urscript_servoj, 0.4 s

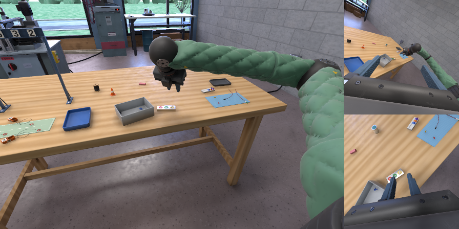R joints 93 59 -81 126 -117 108 107, 696 -327 146, 42 -39 -82, -73 -68 -5, 30. L joints 40 43 -3 134 -84 62 17, 594 181 327, 37 -92 -11, -86 -38 34, 110. Torso joints 471. Camera 138 -40 448, 73 -37 -57, -45 -89 0
servoj([1.6215, 1.0321, -1.4103, 2.1969, -2.0335, 1.8909, 1.8719]) # right
rq_move(185) # right
servoj([0.6984, 0.7419, -0.0597, 2.3356, -1.4596, 1.0892, 0.3009]) # left
rq_move(0) # left
set_torso([0.471])

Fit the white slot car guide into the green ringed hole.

servoj([1.5925, 0.9476, -1.5219, 2.0999, -1.9906, 1.8580, 2.0246]) # right
servoj([0.6788, 0.7417, -0.0538, 2.3417, -1.4611, 1.0851, 0.2907]) # left
set_torso([0.479])
